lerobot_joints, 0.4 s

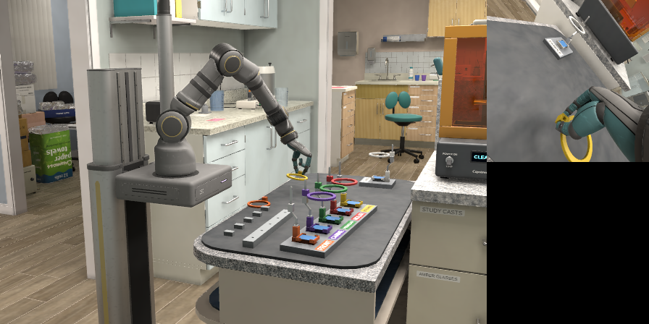R joints -24 34 34 109 -70 43 102, 376 329 72, -12 -2 -99, 99 5 -12, 3, tips 12 28 104, 13 49 105, 6 37 55. Torso joints 547. Base. Camera 957 -1467 481, -40 90 -19, 91 41 -1
{"j1.pos": -23.9, "j2.pos": 34.1, "j3.pos": 34.3, "j4.pos": 108.7, "j5.pos": -70.0, "j6.pos": 43.4, "j7.pos": 101.5, "grip.pos": 3, "thumb_x.pos": 12.5, "thumb_y.pos": 27.7, "thumb_z.pos": 104.1, "index_x.pos": 13.2, "index_y.pos": 48.9, "index_z.pos": 105.4, "middle_x.pos": 5.6, "middle_y.pos": 36.8, "middle_z.pos": 54.9, "t1.pos": 547.0, "forward.pos": 0.0, "left.pos": 0.0, "turn_left.pos": 0.0}

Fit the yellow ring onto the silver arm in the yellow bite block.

{"j1.pos": -7.8, "j2.pos": 28.5, "j3.pos": 46.9, "j4.pos": 104.2, "j5.pos": -52.3, "j6.pos": 49.8, "j7.pos": 58.9, "grip.pos": 0, "thumb_x.pos": 13.8, "thumb_y.pos": 41.3, "thumb_z.pos": 99.5, "index_x.pos": 15.3, "index_y.pos": 35.0, "index_z.pos": 100.2, "middle_x.pos": 5.7, "middle_y.pos": 37.9, "middle_z.pos": 53.1, "t1.pos": 546.4, "forward.pos": 0.1, "left.pos": -0.1, "turn_left.pos": 0.0}
